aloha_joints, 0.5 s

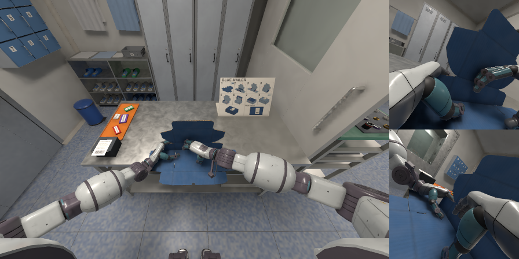R joints 43 46 -71 114 12 -22 38, 545 22 853, 29 36 -88, 56 68 47, 92, tips 23 -4 149, 30 108 155, 6 108 154. L joints 26 49 -56 96 50 19 48, 592 116 824, 27 -87 -41, -91 -9 -41, 51, tips 30 -25 153, 30 -96 155, 5 -96 154. Torso joints 553. Base. Head 0 48. Camera 126 0 1531, 67 0 -74, 0 -100 0
[0.454, 0.863, -0.984, 1.675, 0.876, 0.323, 0.845, 0.43, 0.030, -0.025, 0.153, 0.030, -0.096, 0.155, 0.005, -0.096, 0.154, 0.759, 0.803, -1.241, 1.995, 0.204, -0.391, 0.663, 0.77, 0.023, -0.004, 0.149, 0.030, 0.108, 0.155, 0.006, 0.108, 0.154, 0.553, 0.000, 0.000, 0.000, -0.001, 0.835]

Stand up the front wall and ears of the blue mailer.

[0.452, 0.846, -0.989, 1.649, 0.866, 0.337, 0.835, 0.55, 0.003, -0.009, 0.151, 0.030, -0.095, 0.154, 0.005, -0.096, 0.154, 0.536, 0.886, -1.147, 2.233, 0.022, -0.489, 0.721, 0.67, 0.021, 0.008, 0.153, 0.030, 0.108, 0.155, 0.006, 0.108, 0.154, 0.553, 0.000, 0.000, 0.000, 0.001, 0.835]
